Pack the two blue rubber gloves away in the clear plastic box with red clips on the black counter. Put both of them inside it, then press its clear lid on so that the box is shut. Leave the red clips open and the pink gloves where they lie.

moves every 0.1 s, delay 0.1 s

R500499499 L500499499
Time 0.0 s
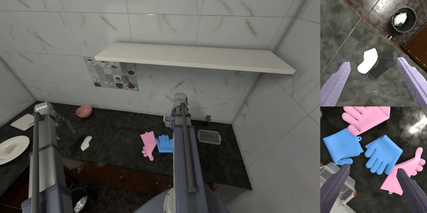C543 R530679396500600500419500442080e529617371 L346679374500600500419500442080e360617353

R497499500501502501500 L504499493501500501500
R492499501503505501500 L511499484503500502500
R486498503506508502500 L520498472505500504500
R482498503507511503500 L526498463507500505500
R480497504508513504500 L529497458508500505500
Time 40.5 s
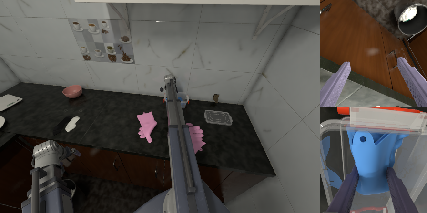C543 R534676462527595517506481598043e518617426 L376676331480594528419500442080e403617293

R500476500e500480499 L499477500e500480499
R500470500e498476498 L499471499e501476498
R499467500e497475497 L500467499e502475496
R500468499e498475497 L500469499e502475497
R500469499e500476498 L500470499e501476499
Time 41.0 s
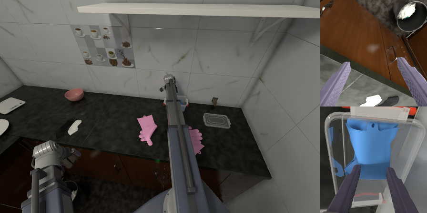C543 R534676462528594518505480598043e517618426 L376675331479593529419500442080e403618293

R500473499e503476500 L500474500e498476502
R500481499e503481501 L500481500e498481503
hold
hold
R499500500
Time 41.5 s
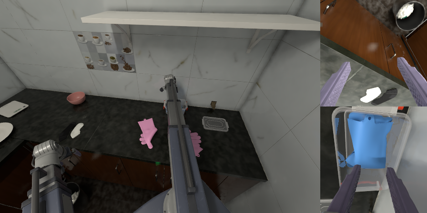C543 R534676462527595517506481598043e518617426 L376676332480594528419500442080e403617294

hold
hold
hold
hold
hold
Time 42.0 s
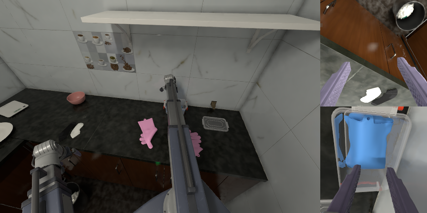C543 R534676462527595517506481598043e518617426 L376676332480594528419500442080e403617294

hold
R510499492499500500536
R522499484498501500500
R534500476497502500500 L500499499
R540500472496502500500
R544500469496502500500
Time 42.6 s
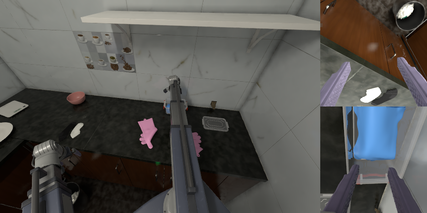C543 R544677455527595514507484598053e524617423 L376676332480594528419500442080e403617294

R546499468495503500500
R546499468495503499500
R545499469495503499500
R544499468495503500500
R545499468495502500500
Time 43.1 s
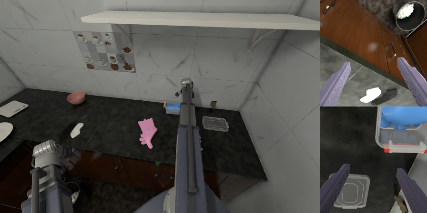C543 R568677439528596504512493599079e546617411 L376676332480594528419500442080e403617294

R545498468495502499500
R543498470496502499500
R536498475496503500500
R527498481497502500500
R514498489
